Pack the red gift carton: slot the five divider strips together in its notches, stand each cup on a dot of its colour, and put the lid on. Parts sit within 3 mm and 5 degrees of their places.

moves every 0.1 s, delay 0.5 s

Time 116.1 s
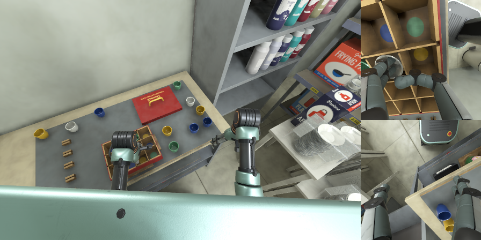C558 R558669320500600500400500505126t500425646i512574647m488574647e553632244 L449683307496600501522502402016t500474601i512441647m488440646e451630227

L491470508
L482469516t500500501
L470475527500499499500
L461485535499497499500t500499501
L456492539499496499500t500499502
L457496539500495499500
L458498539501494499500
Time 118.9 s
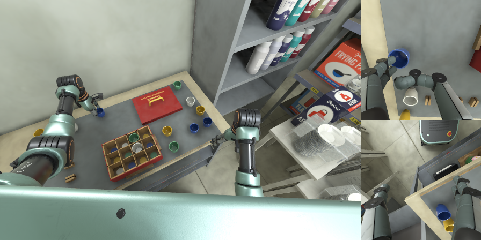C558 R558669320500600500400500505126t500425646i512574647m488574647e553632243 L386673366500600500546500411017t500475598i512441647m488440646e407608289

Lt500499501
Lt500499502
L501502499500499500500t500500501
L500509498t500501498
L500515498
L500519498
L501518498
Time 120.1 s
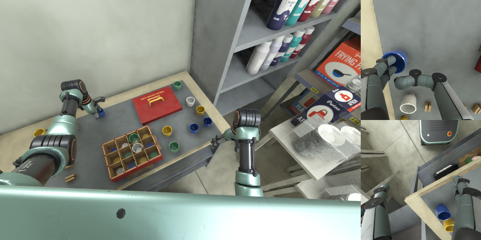C558 R558669320500600500400500505126t500425646i512574647m488574647e553632243 L386681366500600500546500411017t500475598i512441647m488440646e408608290

Lt500499502
Li500495500m500510500
hold
Lt500501498i500495500
Li500495500
Li500495500
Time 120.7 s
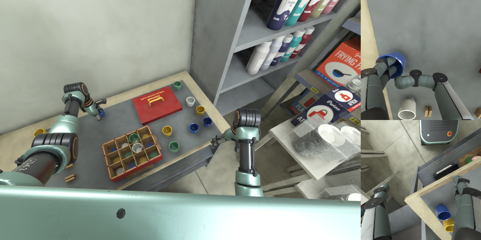C558 R558669320500600500400500505126t500425646i512574647m488574647e553632243 L386684366500600500546500411016t500474599i512441647m488440646e409607291

Li500496500
Li500496499m500501500
Li500494498m500502500
Li500493498m500503501
Lt500499501i500493498m500504501
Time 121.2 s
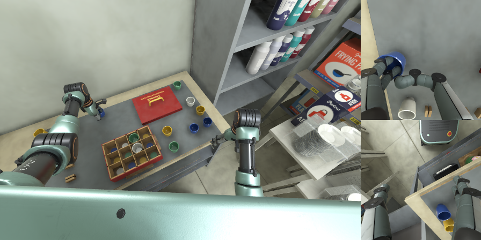C558 R558669320500600500400500505126t500425646i512574647m488574647e553632243 L386684366500600500546500411015t500474599i512435647m488450646e409607291

Li500493498m500506501
Lt500499502i500494498m500508501
L501499499
L501494499
L501486499
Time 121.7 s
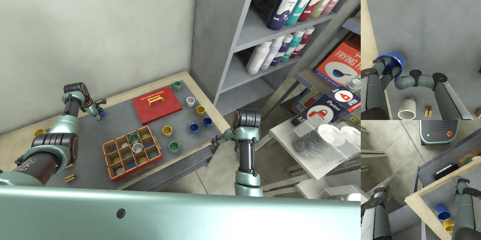C558 R558669320500600500400500505126t500425646i512574647m488574647e553632243 L386684366500600500546500411017t500474599i512431647m488449646e409607291

L501475498
L503464495
L510461486
L520468473
L527477464
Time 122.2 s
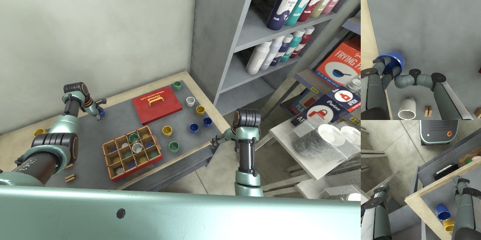C558 R558669320500600500400500505126t500425646i512574647m488574647e553632243 L386683366500600500546500411016t500473601i512431647m488450647e409607291

L533484457
L537490452
L539496449
L540499448
L540500448
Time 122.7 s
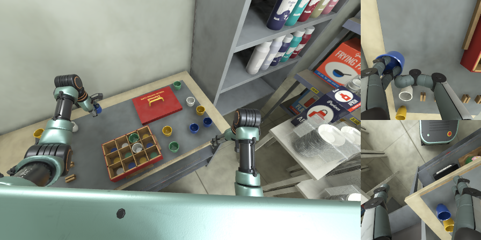C558 R558669320500600500400500505126t500425646i512574647m488574647e553632243 L389669362500600500546500411016t500473601i512431647m488450647e404612281

L539500449
L539500449
L539499449
L539500450
L538501451
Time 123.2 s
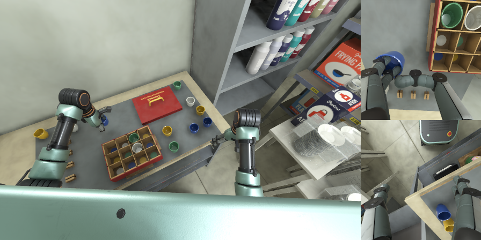C558 R558669320500600500400500505126t500425646i512574647m488574647e553632243 L410663335500600501546501411016t500473601i512431647m488450647e400620257

L537502453
L534503457
L525506467
L518509476
L509509488
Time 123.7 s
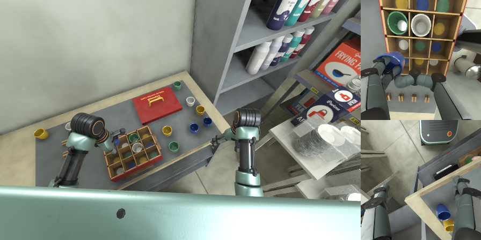C558 R558669320500600500400500505126t500425646i512574647m488574647e553632244 L430663308500600501546501411016t500473601i512431647m488450647e411626234

L502509495
hold
hold
hold
L501499499
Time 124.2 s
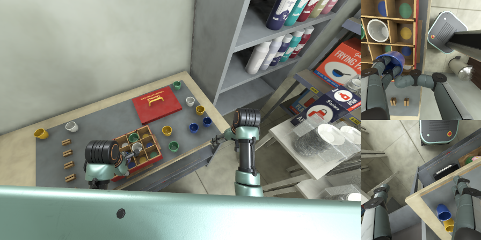C558 R558669320500600500400500505126t500425646i512574647m488574647e552632244 L444665290500600500546500411016t500473601i512431647m488450647e443626212

hold
L500501499
L500506500498500500500
L501511500497500500500
L501517500
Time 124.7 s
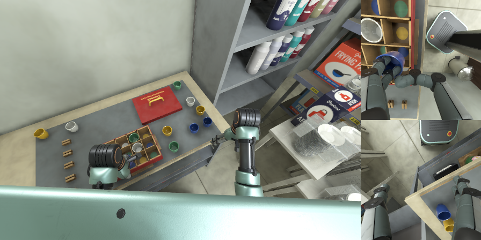C558 R558669320500600500400500505126t500425646i512574647m488574647e553632244 L446668287500600500546500411016t500473601i512431647m488450647e446625209

L500521499
L500521498
L500518498
L500512499
L500507499
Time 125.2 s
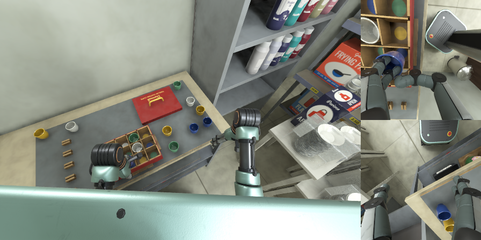C558 R558669320500600500400500505126t500425646i512574647m488574647e553632244 L446670288500600498546498411016t500473601i512431647m488450647e446626211

L500503499
hold
L500499499
hold
hold
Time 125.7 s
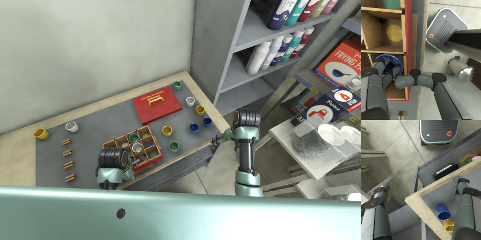C558 R558669320500600500400500505126t500425646i512574647m488574647e553632244 L446681288500600497546497411016t500473601i512431647m488450647e445625210

hold
hold
L499500500
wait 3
Li500502499m500490499
Lt500501498i500501499m500487499
Li500501499m500485498
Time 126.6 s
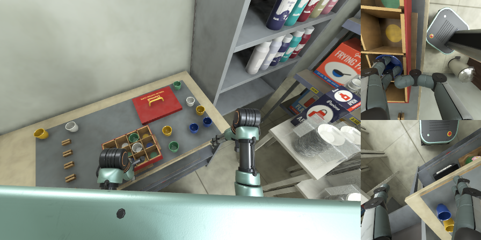C558 R558669320500600500400500505126t500425646i512574647m488574647e553632244 L446682288500600497546497411016t500473601i512431647m488450647e444625210

Lt500501498m500493499
Lm500501500
Lm500504501
Lm500504501
Lt500500501
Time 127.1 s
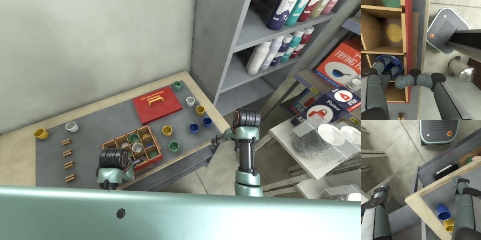C558 R558669320500600500400500505126t500425646i512574647m488574647e553632244 L446682288500600497546497411019t500473600i512432646m488443647e444625210

hold
Lt500499502m500501500
hold
Lt500499502
L500497499t500500501
L500488499t500501498
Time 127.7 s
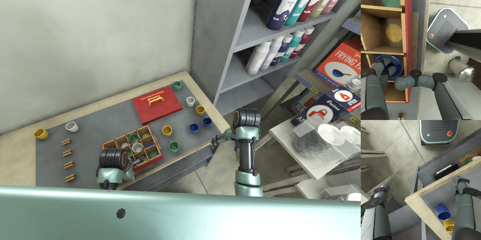C558 R558669320500600500400500505126t500425646i512574647m488574647e553632244 L446682288500600497546497411021t500474598i512432646m488440647e444625210

L498479500
L489472505
L478470512
L469478517
L463488520
L460493522
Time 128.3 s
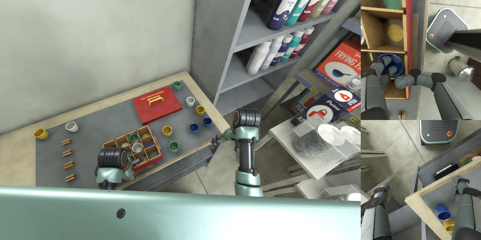C558 R558669320500600500400500505126t500425646i512574647m488574647e553632244 L446679288500600497546497411020t500474600i512432646m488441647e444625210

L457495524t500500501
L455497525
L450498528t500499502
L448499529501500500500
L446499531
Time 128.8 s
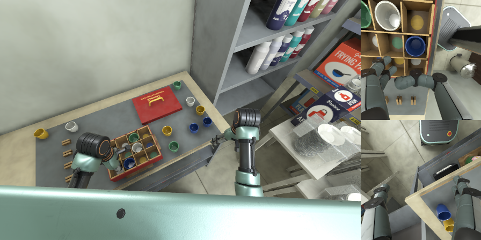C558 R558669320500600500400500505126t500425646i512574647m488574647e553632244 L431668296500600497546498411021t500474599i512432646m488441647e416625220

L446499531t500501498
L445498531502501500500
L446498530t500501498
L447499530501500501500
L448500530501500501500
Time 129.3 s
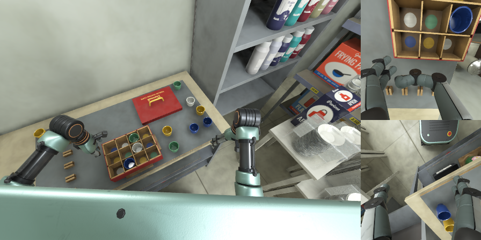C558 R558669320500600500400500505126t500425646i512574647m488574647e553632244 L405668311500600497546497411020t500474601i512432646m488441647e383606236

L449501530
L455503526501500501500t500500501
L465506520t500499501
L473509515
L486509508t500499502
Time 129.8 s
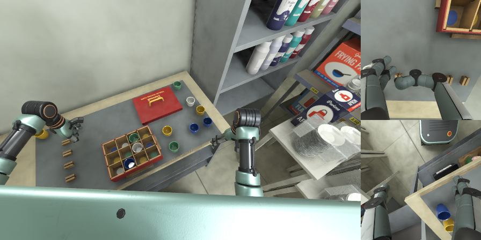C558 R559669320500600500400500505126t500425646i512574647m488574647e553632244 L375668329501600499546498411021t500475598i512432646m488441647e377599249

L496508502
L501505499
L502501498501500501500t500501498
hold
L501499499
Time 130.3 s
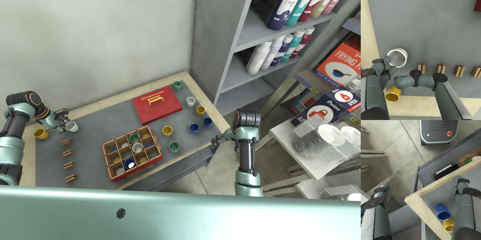C558 R559669320500600500400500505126t500425646i512574647m488574647e553632243 L355670340501600499546499411020t500474599i512432646m488441647e383602266

hold
hold
L501504498
L500511497
L500517498t500499501
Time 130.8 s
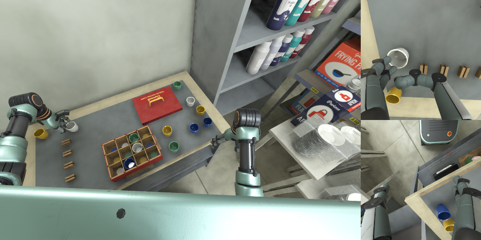C558 R559669320500600500400500505126t500425646i512574647m488574647e553632243 L354673341500600500546500411021t500474599i512432646m488441647e384602268

L501518499
L502516499t500499502
L501512499
L501506499
Lt500501498
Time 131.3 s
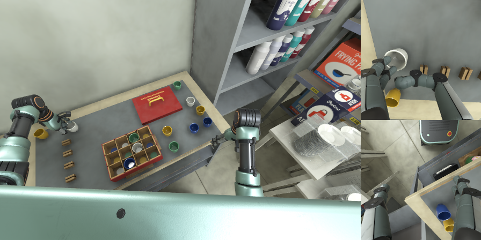C558 R559669320500600500400500505126t500425646i512574647m488574647e553632243 L354677341500600500546500411021t500474599i512432646m488441647e385603269

hold
Lt500501498
hold
hold
hold
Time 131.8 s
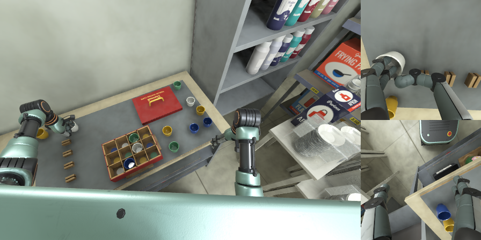C558 R559669320500600500400500505126t500425646i512574647m488574647e553632243 L354684341500600500546500411020t500473600i512432646m488441647e389605272

Lt500500501
L501497499
hold
Lt500499502
hold
Lt500499501i500500501m500508500
Lt500501498i500499501
Lm500508500
Lt500501498
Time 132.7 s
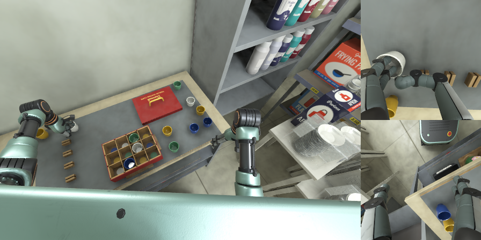C558 R559669320500600500400500505126t500425646i512574647m488574647e553632243 L354683341500600500546500411021t500474599i512432646m488441647e389605272

Li500499500m500505500
Li500498499m500506499
Li500497499m500507499
Lt500500501i500496498m500507499
L501499498i500494498
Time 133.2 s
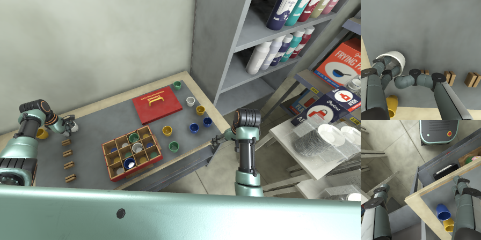C558 R559669320500600500400500505126t500425646i512574647m488574647e553632243 L354683341500600500546500411017t500474599i512432647m488448647e389605272

Lt500499501i500493497
hold
hold
L501490499
L502479499
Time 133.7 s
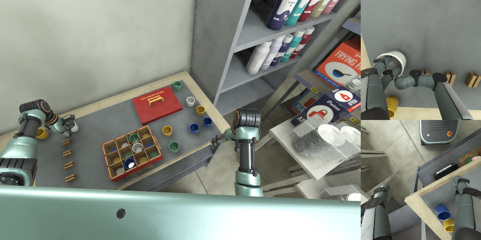C558 R559669320500600500400500505126t500425646i512574647m488574647e553632243 L354683341500600500546500411016t500474599i512433647m488451646e388605272

L504468498
L509462496
L525464491
L542469485
L554480481
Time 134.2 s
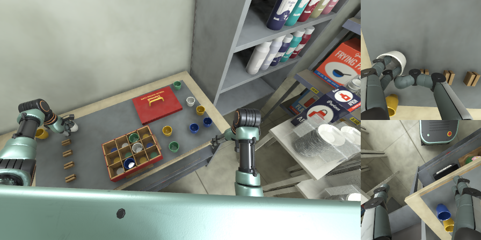C558 R559669320500600500400500505126t500425646i512574647m488574647e553632243 L354681341500600500546500411015t500474600i512432646m488451646e388605271

L558489480
L559495480
L558498480
L559499480
L559499480
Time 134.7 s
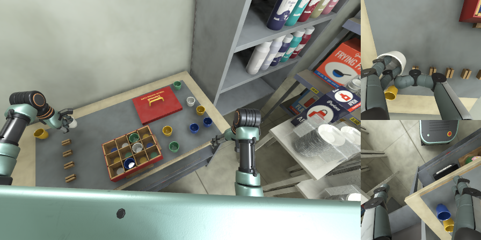C558 R559669320500600500400500505126t500425646i512574647m488574647e553632243 L367664337499600500546501411015t500473600i512432646m488451646e380601259

L559499480
L558499480
L554501482
L550503483
L541505486
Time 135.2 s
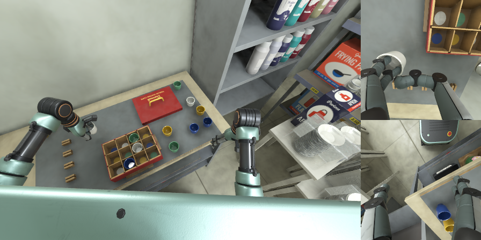C558 R559669320500600500400500505126t500425646i512574647m488574647e553632243 L395663327499600500546501411015t500473600i512432646m488451646e382606248

L530508489
L516509494
L505509497
L500506499
hold
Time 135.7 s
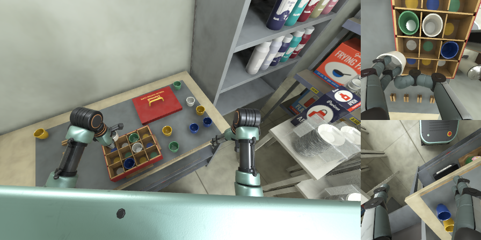C558 R558669320500600500400500505126t500425646i512574647m488574647e553632244 L427664316500600501546500411015t500473600i512432646m488451646e407625242

hold
hold
L500505499502501500500
L499512500503501501500
L498519499502500501500
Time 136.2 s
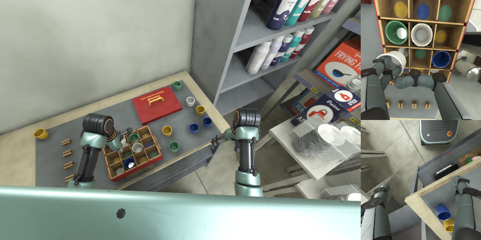C558 R558669320500600500400500505126t500425646i512574647m488574647e553632244 L433668314500600500546500411015t500473600i512432646m488451646e421629238

L500523499
L500523499
L501519499
L501513499
L500507499
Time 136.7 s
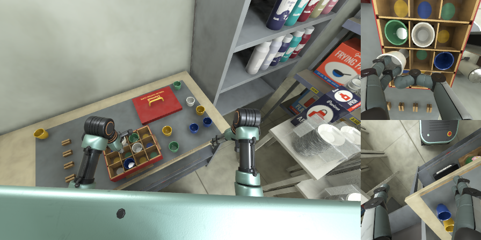C558 R558669320500600500400500505126t500425646i512574647m488574647e553632244 L432672315499600502545503411015t500473600i512432646m488451646e421629237

L500503499
L500500498
hold
hold
Lt500500501i500506500m500491500
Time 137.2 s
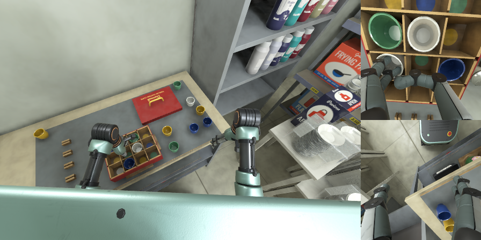C558 R558669320500600500400500505126t500425646i512574647m488574647e553632244 L432682315499600503546503411015t500473600i512432646m488451646e424630234

Lt500501499m500487499
Lt500501498m500484497
Lm500492499
Lm500500501
Lm500504502
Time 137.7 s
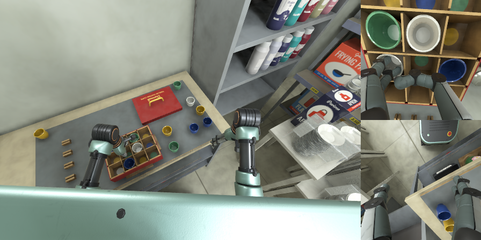C558 R558669320500600500400500505126t500425646i512574647m488574647e553632244 L432683315499600503546503411015t500474600i512432646m488451646e424630234

Lt500500501m500504502
hold
Lt500500501
Lt500499501
Lt500499502
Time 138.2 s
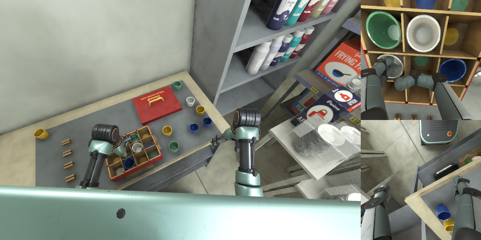C558 R558669320500600500400500505126t500425646i512574647m488574647e553632244 L432683315499600503546503411020t500474598i512438646m488438645e424630234

Lt500499502
Lt500500501
Lt500501498
L500500499
Lt500501498
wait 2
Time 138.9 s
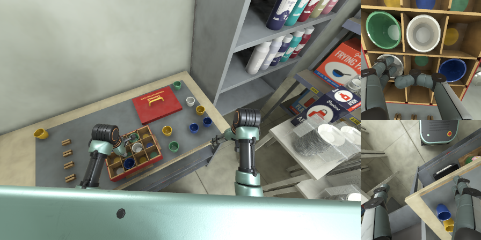C558 R558669320500600500400500505126t500425646i512574647m488574647e553632244 L432683315499600503546503411017t500473601i512438646m488441647e424630234

hold
L500488499t500500501
L501475500
L505468502t500499501
L511466506t500499501
L522474512t500499502
L531484517501500499500t500500501
L535490519502500499500t500501498
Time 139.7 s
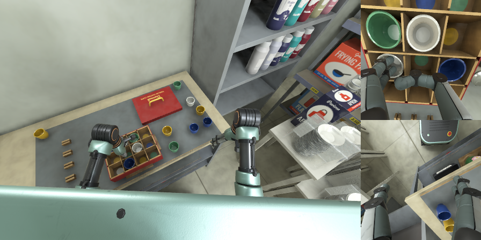C558 R558669320500600500400500505126t500425646i512574647m488574647e553632244 L432681315499600503546503411018t500474599i512438646m488441647e423630234

L533491518502500500500
L524490512502500500500
L512488505502500500500
L503492501
hold
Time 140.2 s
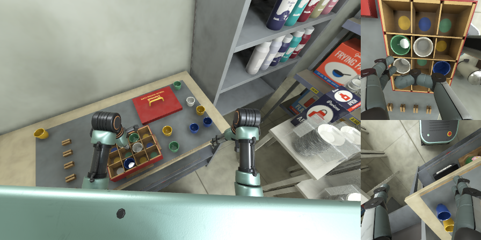C558 R558669320500600500400500505126t500425646i512574647m488574647e553632244 L440668320500600504546503411017t500473601i512438646m488441647e434632242

Lt500500501
L500499499
Lt500499501 B500500501
Lt500499502 B496504511
Lt500499502 B490510528
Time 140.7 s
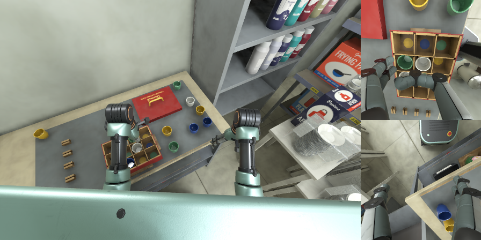C558 R558669320500600500400500505126t500425646i512574647m488574647e552632243 L450663325500600507546506411018t500474598i512438646m488441647e450632247

B483517545
Lt500501498 B480521555
B478522558
B480519553
B485514540
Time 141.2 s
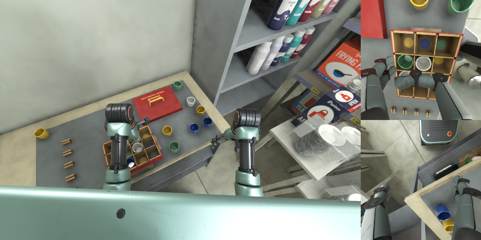C558 R558670320500600500400500505126t500425646i512574647m488574647e552632243 L450663325500600507546506411018t500474599i512438646m488441647e450632246

B493507521
B498501506
B500499501
Lt500499501 B500500502
B499502504
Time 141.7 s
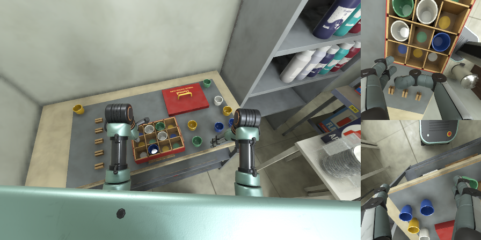C558 R559669320500600500400500505126t500425646i512574647m488574647e555632244 L451663325501600507546506411018t500474599i512438646m488441647e453632247

Lt500499502 B498503506
Lt500499502 B497504508
Lt500500501 B496504509
Lt500501498 B496504510
B496504512
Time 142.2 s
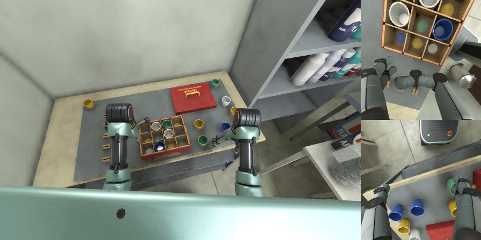C558 R558670320500600500400500505126t500425646i512574647m488574647e551632243 L450663325500600506546506411018t500474599i512438646m488441647e449632246

Lt500501498 B496505513
B495505514
B495505514
B494506516
Lt500500501 B494506516
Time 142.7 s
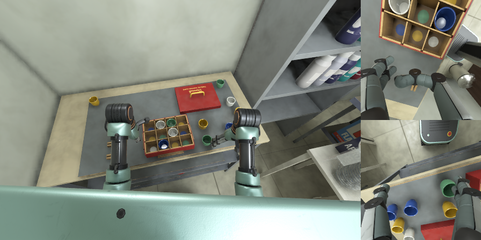C558 R558669320500600500400500505126t500425646i512574647m488574647e553632244 L451663325500600507546506411017t500474600i512438646m488441647e451632247

B494506517
Lt500499501 B494506517
Lt500499501 B494507518
Lt500499502 B494507518
Lt500500501 B494507518
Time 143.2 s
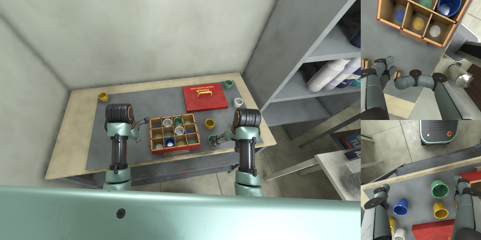C558 R558669320500600500400500505126t500425646i512574647m488574647e553632243 L451663325500600507546506411018t500474598i512438646m488441647e450632247

Lt500501498 B493507518
B493507518
B494506517
B494506517
B494506516
